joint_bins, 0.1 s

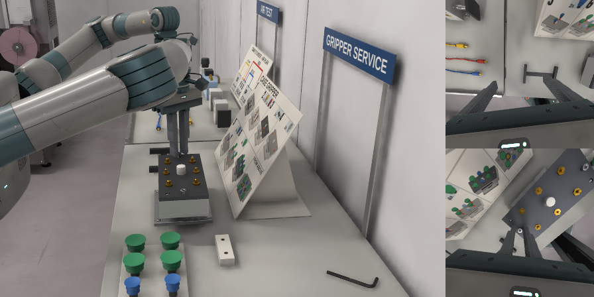R joints 113 1 -95 92 -68 84 -42, 514 122 114, 1 1 -100, -76 -65 -1, 22. L joints 130 67 -108 116 -68 101 -114, 467 400 162, -1 0 -100, 30 -95 0, 127. Torso joints 597. Base. Camera 571 -1010 584, 5 92 -38, 100 -5 1

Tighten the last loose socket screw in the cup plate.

125 128 131 127 126 131 86 43 128 128 128 128 128 128 128 253 128 128 128 128
